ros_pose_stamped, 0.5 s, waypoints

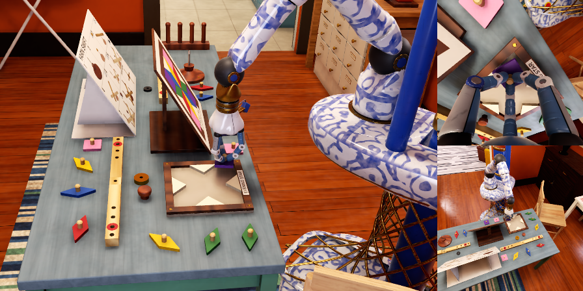R 309 360 60, 1 -1 -100, -90 44 -1, 7, tips 0 -12 145, 10 7 144, -10 6 144. Base. Camera -387 1296 834, 51 -67 -54, -78 -63 4
pose: {position: {x: 0.3086, y: 0.3601, z: 0.0597}, orientation: {x: 0.528, y: -0.849, z: 0.007, w: 0.000}}
gripper: {position: 0.0075}
thumb: {thumb_x: 0.0000, thumb_y: -0.0122, thumb_z: 0.1452}
index: {index_x: 0.0098, index_y: 0.0067, index_z: 0.1444}
middle: {middle_x: -0.0096, middle_y: 0.0057, middle_z: 0.1445}
base: {forward: 0.0000, left: 0.0000, turn_left: 0.000}

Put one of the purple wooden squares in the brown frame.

pose: {position: {x: 0.3084, y: 0.3599, z: 0.0537}, orientation: {x: 0.529, y: -0.849, z: 0.005, w: -0.001}}
gripper: {position: 0.0000}
thumb: {thumb_x: 0.0000, thumb_y: -0.0063, thumb_z: 0.1423}
index: {index_x: 0.0035, index_y: 0.0018, index_z: 0.1408}
middle: {middle_x: -0.0029, middle_y: 0.0025, middle_z: 0.1414}
